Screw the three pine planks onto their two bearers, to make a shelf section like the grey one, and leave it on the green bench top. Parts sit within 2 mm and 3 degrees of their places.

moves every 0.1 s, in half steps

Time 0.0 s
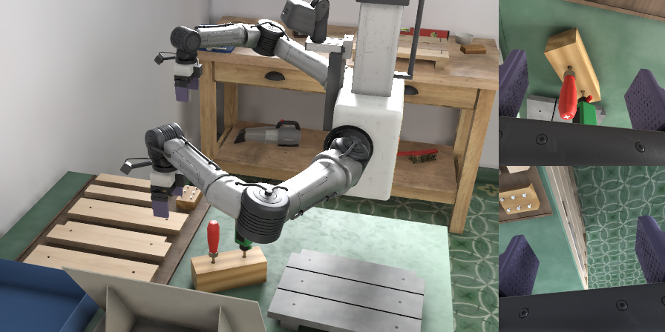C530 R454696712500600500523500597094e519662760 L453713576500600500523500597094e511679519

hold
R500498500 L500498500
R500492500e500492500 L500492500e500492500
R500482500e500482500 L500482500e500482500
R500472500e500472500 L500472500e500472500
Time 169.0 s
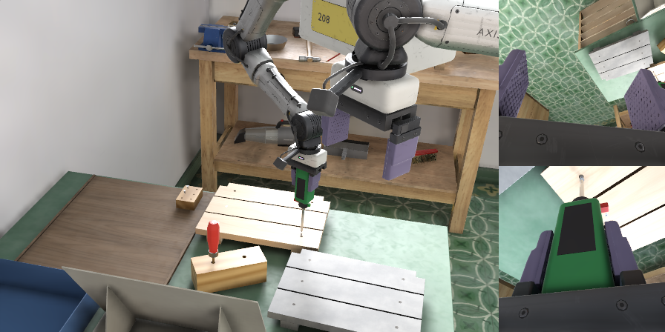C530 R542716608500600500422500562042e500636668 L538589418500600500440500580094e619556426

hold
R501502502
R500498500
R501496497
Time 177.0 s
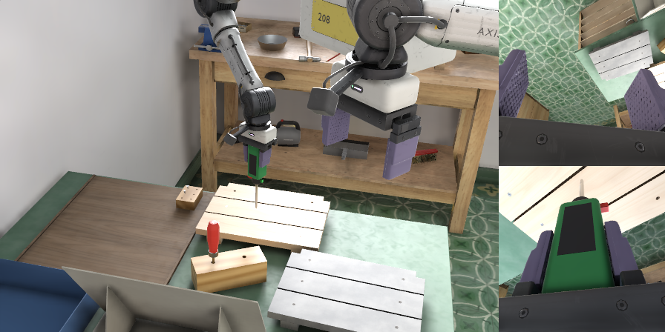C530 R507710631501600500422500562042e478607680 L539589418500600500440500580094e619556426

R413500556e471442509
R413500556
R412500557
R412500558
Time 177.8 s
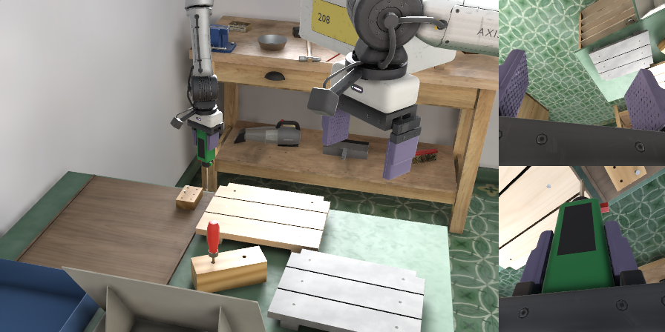C530 R470711655501600500422500562042e469588682 L539589418500600500440500580094e619556426

R415502555
R422508550501500502500
R451520532
R478528515
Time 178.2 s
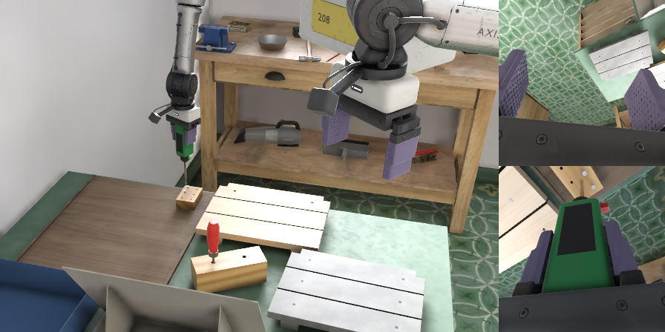C530 R454713665500600500422500562042e468588681 L538589418500600500440500580094e619556426

R495522504
R498510501
hold
hold
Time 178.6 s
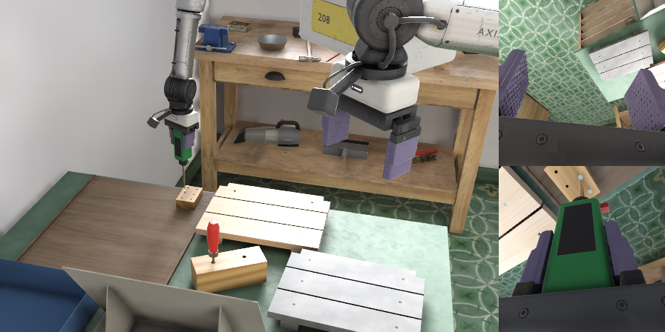C530 R453717665500600501422499562042e468591680 L539589418500600500440500580094e619556426

hold
hold
R502504499
R502510499
R501510497
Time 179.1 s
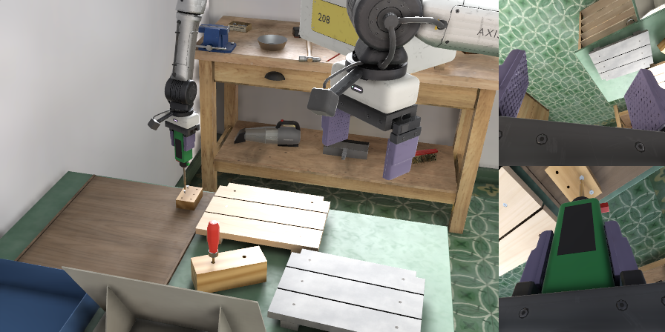C530 R454718665500600500422500562042e468593679 L539589418500600500440500580094e619556426

R500508500
R498508501
R500508500
R502510499
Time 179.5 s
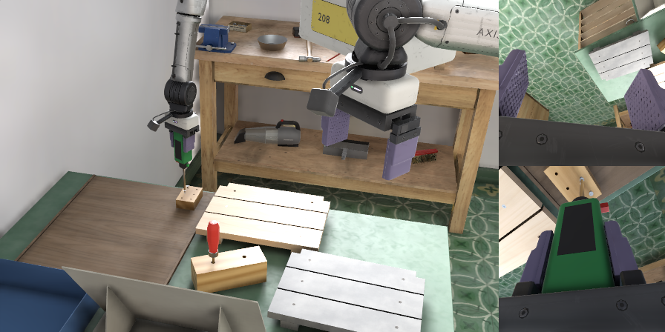C530 R453719665500600501422500562042e468594679 L538589418500600500440500580094e619556426

R502506499
hold
R502506499500500500500
hold
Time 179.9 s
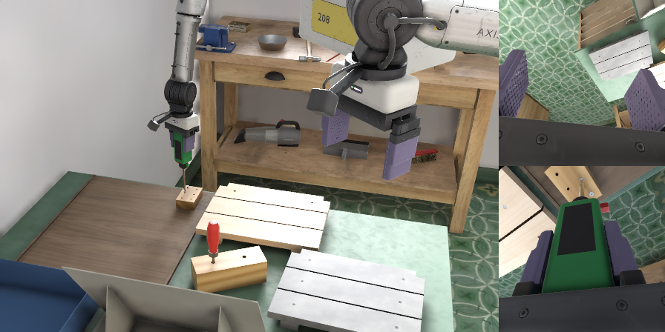C530 R453719665500600500421500562042e468594679 L538589419500600500440500580094e619556426

hold
hold
hold
hold
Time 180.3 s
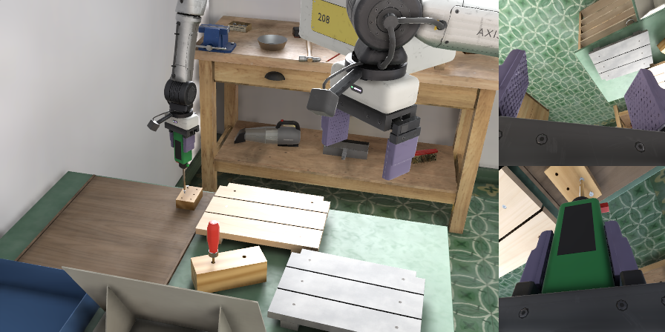C530 R453719665500600500421500562042e468594679 L538589419500600500440500580094e619556426

hold
hold
hold
hold
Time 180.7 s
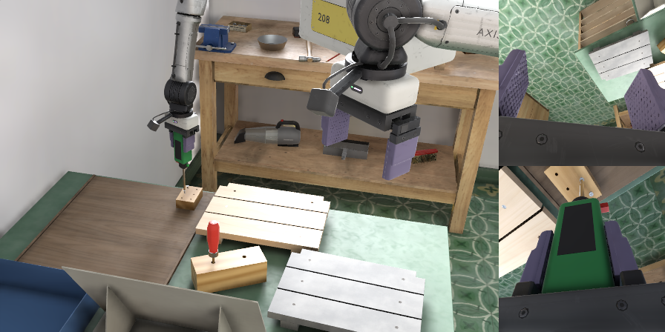C530 R453719665500600500421500562042e468594679 L538589419500600500440500580094e619556426

hold
hold
hold
hold
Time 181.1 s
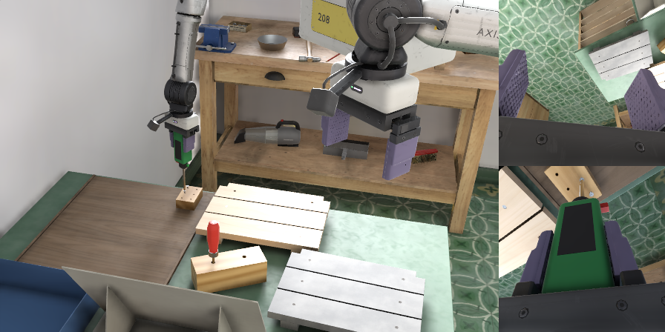C530 R453719665500600500421500562042e468594679 L538589419500600500440500580094e619556426

R502486499
R502466499
R499448503
R503444503
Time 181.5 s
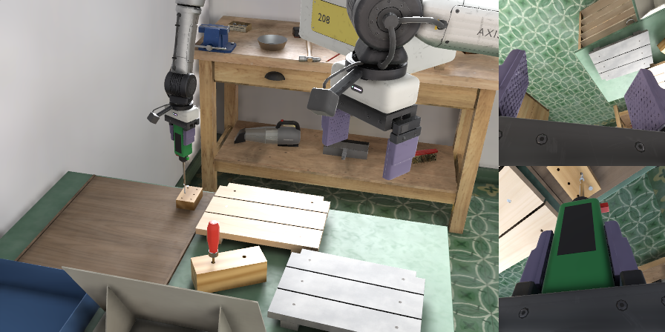C530 R454711665500600500422500562042e468588681 L539589418500600500440500580094e619556426

R525456502
R550470503
R577484504
R593494505
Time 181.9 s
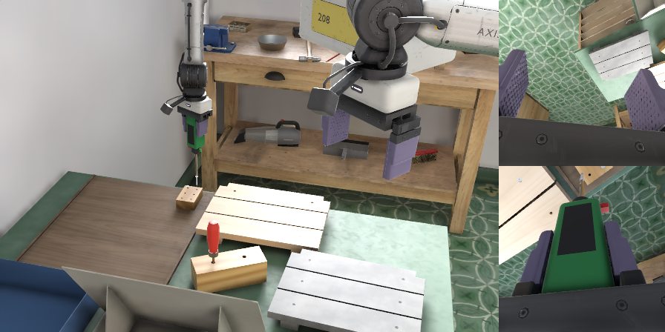C530 R466706666500600500421500562042e469580684 L538589418500600500440500580094e619556426

R602498506
R602498506
R597498504
R588502503
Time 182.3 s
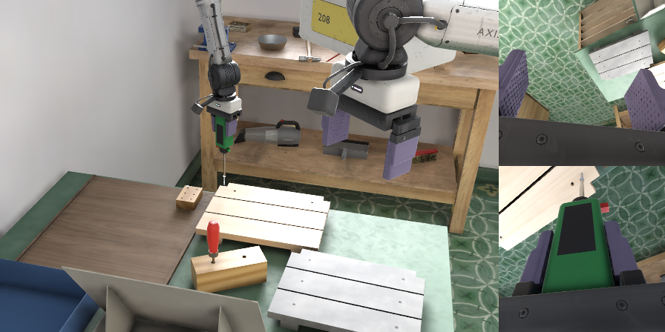C530 R488706667500600500422500562042e471581685 L539589418500600500440500580094e619556426

R559514503
R525522502
R506518499
R501508502
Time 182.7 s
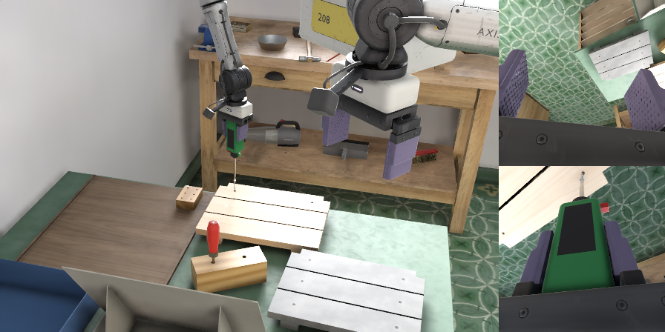C530 R493710667500600500422500562042e473586686 L539589418500600500440500580094e619556426

R501502502
hold
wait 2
R498498501
R498500501
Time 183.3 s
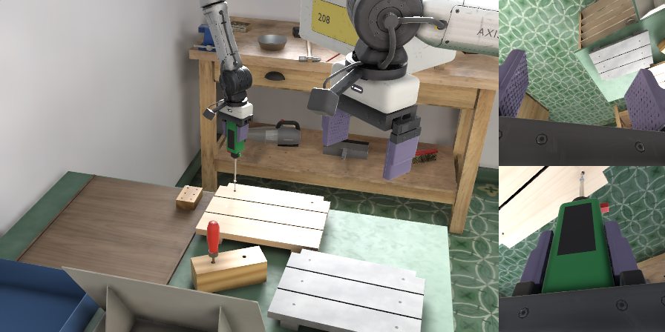C530 R493710667500600500422500562042e474587686 L539589418500600500440500580094e619556426

R496504502
R498506501
R498508501
R498508501
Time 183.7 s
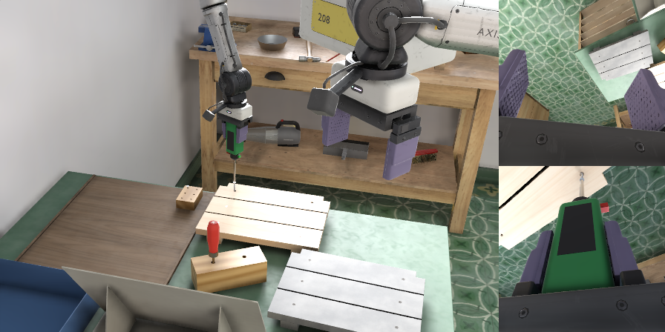C530 R493712667500600500422500562042e474588685 L539589418500600500440500580094e619556426

R500508500
R500510500
R500510500
R500508500
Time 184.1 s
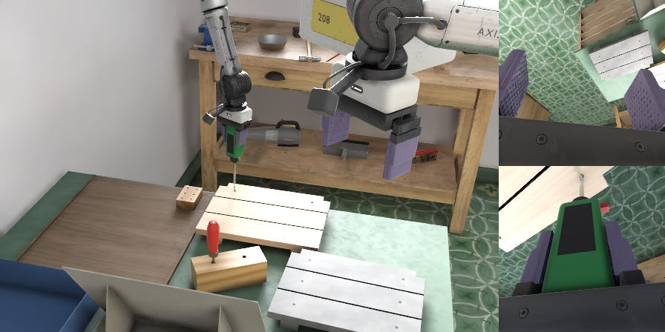C530 R493714667500600500422500562042e475591685 L539589418500600500440500580094e619556426

R501506502
R500508500
R500508500
R500508500
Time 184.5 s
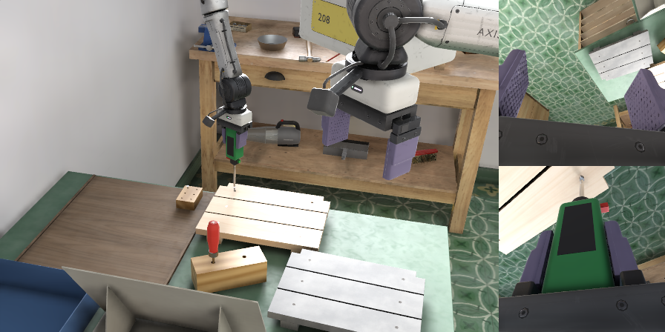C530 R493716667500600500422500562042e475592685 L539589418500600500440500580094e619556426

R500508500
R500508500
Re495510494
R500510500
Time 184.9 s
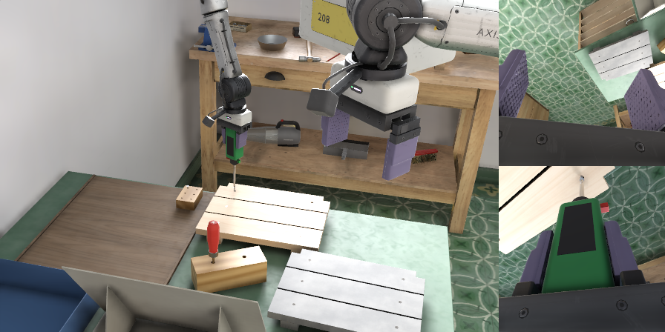C530 R493716667500600500421500562042e475592685 L538589419500600500440500580094e619556426

hold
hold
hold
hold
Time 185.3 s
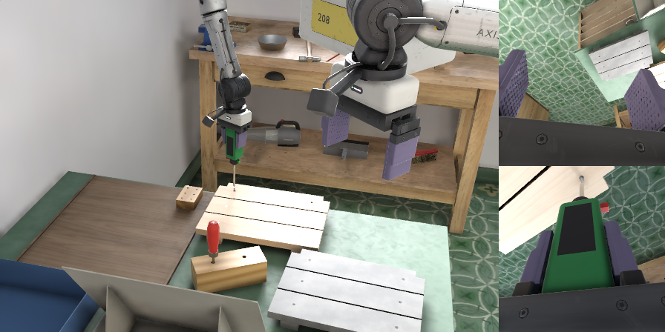C530 R493716667500600500421500562042e474593684 L538589419500600500440500580094e619556426

R502508499
hold
hold
hold
